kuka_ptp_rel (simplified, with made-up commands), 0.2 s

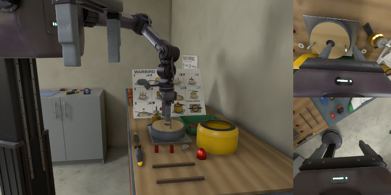R joints -22 134 25 119 -64 32 145, 421 -292 370, 0 0 -100, 0 -100 0, 110. L joints 86 62 -119 105 -59 -10 -25, 406 306 90, 0 0 -100, -41 91 0, 69. Torso joints 903. Base. Camera 592 -578 374, -29 93 -21, 95 30 -1

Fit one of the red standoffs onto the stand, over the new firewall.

R: PTP_REL {A1 -0.22, A2 0.02, A3 -0.04, A4 -0.11, A5 0.12, A6 -0.10, A7 -0.04}
L: PTP_REL {A1 4.70, A2 0.23, A3 0.16, A4 3.19, A5 -4.01, A6 1.72, A7 7.18}
L: GRIP(61.8)
SET_torso({t1 0.8})
